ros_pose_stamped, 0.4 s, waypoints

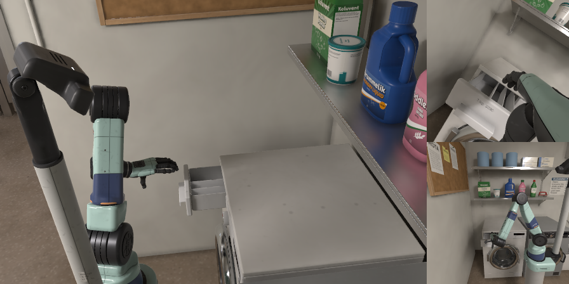R 441 -128 868, 21 -46 -86, 15 -86 49, 96, tips 15 -25 115, 21 119 115, 4 120 117, -12 120 114, -27 112 97. Camera -776 -255 1801, 83 -6 -55, -10 -99 -5
pose: {position: {x: 0.4413, y: -0.1278, z: 0.8681}, orientation: {x: 0.960, y: 0.100, z: 0.085, w: 0.249}}
gripper: {position: 0.0960}
thumb: {thumb_x: 0.0152, thumb_y: -0.0254, thumb_z: 0.1151}
index: {index_x: 0.0206, index_y: 0.1194, index_z: 0.1154}
middle: {middle_x: 0.0040, middle_y: 0.1195, middle_z: 0.1172}
ring: {ring_x: -0.0120, ring_y: 0.1202, ring_z: 0.1139}
little: {little_x: -0.0270, little_y: 0.1120, little_z: 0.0966}

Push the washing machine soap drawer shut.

pose: {position: {x: 0.4576, y: -0.1170, z: 0.7659}, orientation: {x: 0.961, y: 0.134, z: 0.040, w: 0.240}}
thumb: {thumb_x: 0.0152, thumb_y: -0.0256, thumb_z: 0.1147}
middle: {middle_x: 0.0041, middle_y: 0.1193, middle_z: 0.1176}
ring: {ring_x: -0.0120, ring_y: 0.1204, ring_z: 0.1138}
little: {little_x: -0.0279, little_y: 0.1147, little_z: 0.0939}
